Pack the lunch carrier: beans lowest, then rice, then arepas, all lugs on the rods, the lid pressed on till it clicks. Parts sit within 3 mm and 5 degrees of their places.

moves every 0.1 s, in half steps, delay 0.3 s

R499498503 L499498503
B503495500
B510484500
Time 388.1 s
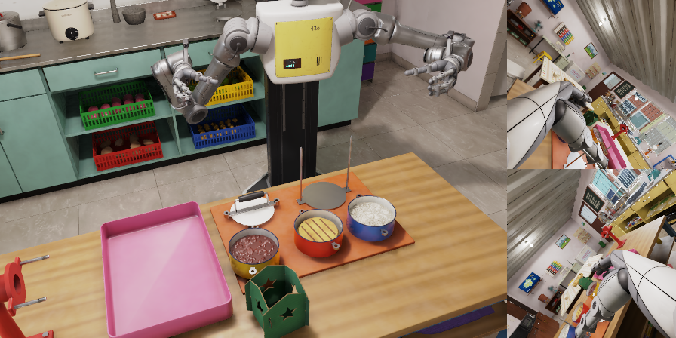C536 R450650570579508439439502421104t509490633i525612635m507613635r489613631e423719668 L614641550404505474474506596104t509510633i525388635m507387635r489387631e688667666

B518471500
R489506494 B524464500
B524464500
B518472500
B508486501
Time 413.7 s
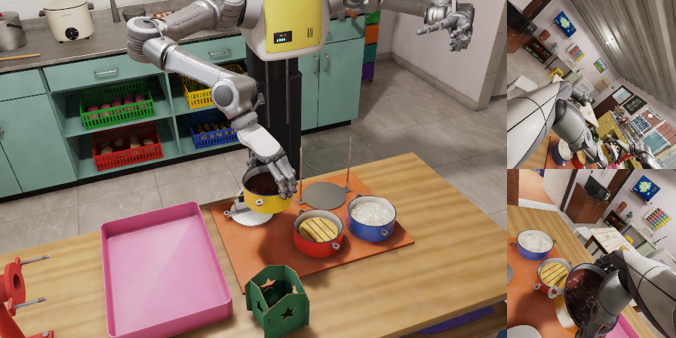C536 R504664471499600500562500422104t508484630i526621629m507623630r489622627e420600546 L621611554410505456456506590104t509510633i525388635m507387635r489387631e672635683

R567462576502536499500t497538503
R567462575500536500500t497538503e558488472
R566464573500536500500t497538503
R566466573503536501500t497538503
R565470571503536501500t496538503
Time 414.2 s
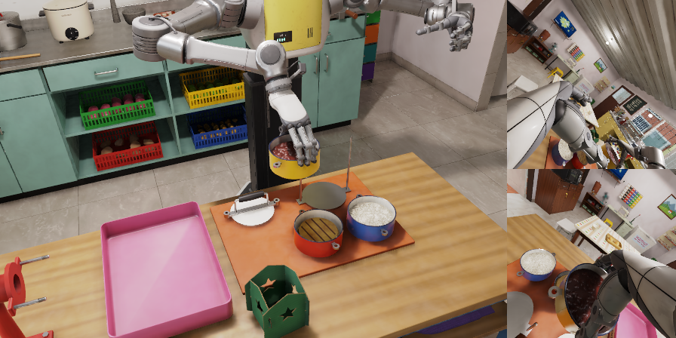C536 R522655490500600499533499406104t508484630i525621629m507623630r489622627e427599542 L621611554410505456456506590104t509510633i525388635m507387635r489387631e672636683

R560478569501536502500t496538503
R553490563501536502500t496537503
R548500556503536501500t496537503r501487504e589500479
R535514540503532501500t496537503e574504485
R521524526501526502500t496537503r501486504
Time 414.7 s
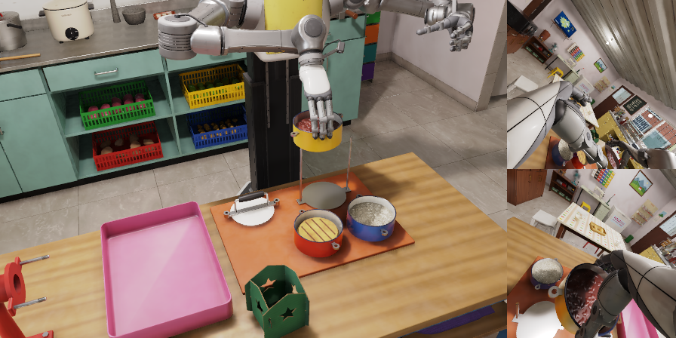C536 R538649508500600499499499400104t508484630i525621629m507623630r489622627e448597535 L622611554410505456456506590104t509510633i525388635m507387635r489387631e672636683

R508520514501516502500t495537502
R500506506t495537502r501485504
Rt495536502
Rt495536502
Rt495536502
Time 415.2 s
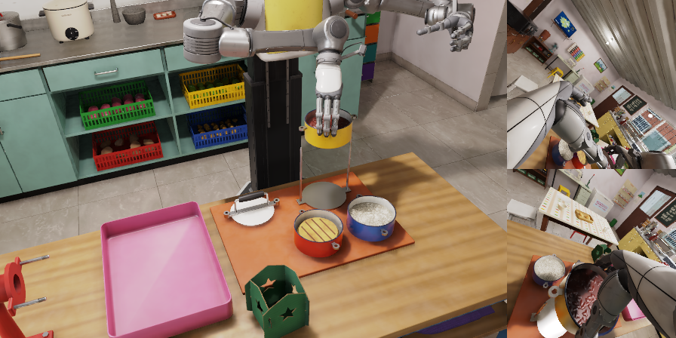C536 R544654514500600500480500402104t508484630i525621629m507623630r489622627e460599533 L622611554410504456456506590104t509510633i525388635m507387635r489387631e672636683

Rt495536502m501479503
R496504501500498500500t495536502
R497526503t494536502
R495544504500498500500t494535502
R495552504500498500500t494535502
R497546503t494535502
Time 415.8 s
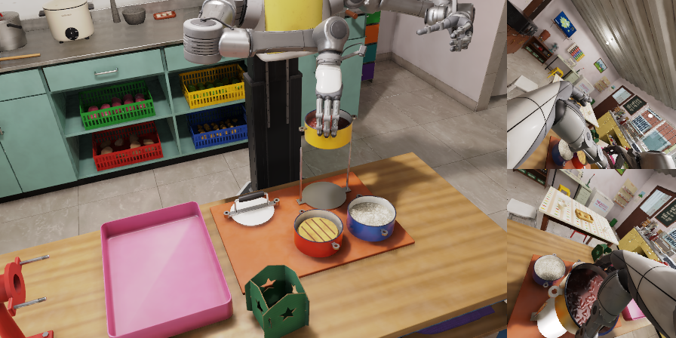C536 R544655514500600500481500402104t508484630i526621629m507623630r489622627e460601533 L622611554410504456456506590104t509510633i525388635m507387635r489387631e672636683

R497534503t494535502r501484504
R497522503t494535502
R497518503t494535502e504512500
R498528501t494535502e504516500
R498546501t493535502e503528501
